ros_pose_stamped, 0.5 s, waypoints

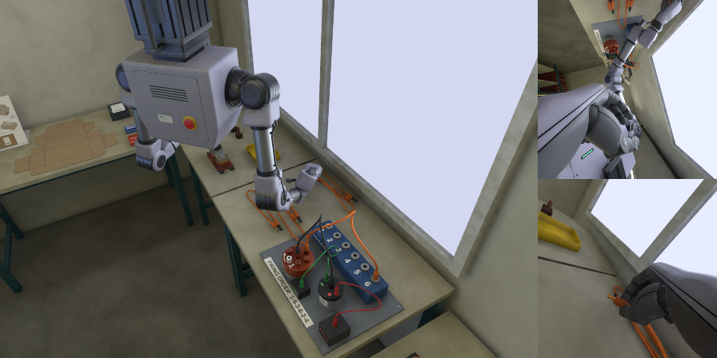R 411 -268 888, 39 5 -92, 91 10 40, 8, tips 15 41 124, 22 65 126, 5 63 125, -12 43 55, -28 40 51. L 270 65 1323, -4 -73 69, 55 56 62, 30, tips 15 -25 124, 22 -69 125, 5 -69 125, -11 -40 66, -27 -37 59. Base. Camera -844 -647 1983, 70 33 -64, 38 -92 -6
right_pose: {position: {x: 0.4110, y: -0.2679, z: 0.8881}, orientation: {x: 0.655, y: 0.728, z: 0.153, w: 0.131}}
right_gripper: {position: 0.0078}
right_thumb: {thumb_x: 0.0148, thumb_y: 0.0410, thumb_z: 0.1243}
right_index: {index_x: 0.0220, index_y: 0.0645, index_z: 0.1256}
right_middle: {middle_x: 0.0050, middle_y: 0.0631, middle_z: 0.1251}
right_ring: {ring_x: -0.0118, ring_y: 0.0432, ring_z: 0.0553}
right_little: {little_x: -0.0278, little_y: 0.0402, little_z: 0.0505}
left_pose: {position: {x: 0.2699, y: 0.0650, z: 1.3228}, orientation: {x: 0.385, y: 0.095, z: -0.271, w: 0.877}}
left_gripper: {position: 0.0297}
left_thumb: {thumb_x: 0.0147, thumb_y: -0.0245, thumb_z: 0.1239}
left_index: {index_x: 0.0225, index_y: -0.0692, index_z: 0.1251}
left_middle: {middle_x: 0.0050, middle_y: -0.0693, middle_z: 0.1249}
left_ring: {ring_x: -0.0113, ring_y: -0.0399, ring_z: 0.0659}
left_little: {little_x: -0.0270, little_y: -0.0374, little_z: 0.0593}
base: {forward: 0.0000, left: 0.0000, turn_left: 0.000}

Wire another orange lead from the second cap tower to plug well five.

right_pose: {position: {x: 0.3853, y: -0.2411, z: 0.9234}, orientation: {x: 0.502, y: 0.834, z: 0.168, w: 0.158}}
right_gripper: {position: 0.0000}
right_thumb: {thumb_x: 0.0188, thumb_y: 0.0721, thumb_z: 0.1083}
right_index: {index_x: 0.0210, index_y: 0.0475, index_z: 0.1196}
right_middle: {middle_x: 0.0050, middle_y: 0.0481, middle_z: 0.1181}
right_ring: {ring_x: -0.0116, ring_y: 0.0424, ring_z: 0.0558}
right_little: {little_x: -0.0273, little_y: 0.0395, little_z: 0.0511}
left_pose: {position: {x: 0.2561, y: 0.0689, z: 1.2520}, orientation: {x: 0.380, y: 0.208, z: -0.320, w: 0.843}}
left_thumb: {thumb_x: 0.0147, thumb_y: -0.0246, thumb_z: 0.1239}
left_index: {index_x: 0.0226, index_y: -0.0691, index_z: 0.1250}
left_middle: {middle_x: 0.0050, middle_y: -0.0689, middle_z: 0.1252}
left_ring: {ring_x: -0.0115, ring_y: -0.0399, ring_z: 0.0660}
left_little: {little_x: -0.0273, little_y: -0.0374, little_z: 0.0594}
base: {forward: -0.0002, left: -0.0002, turn_left: 0.000}
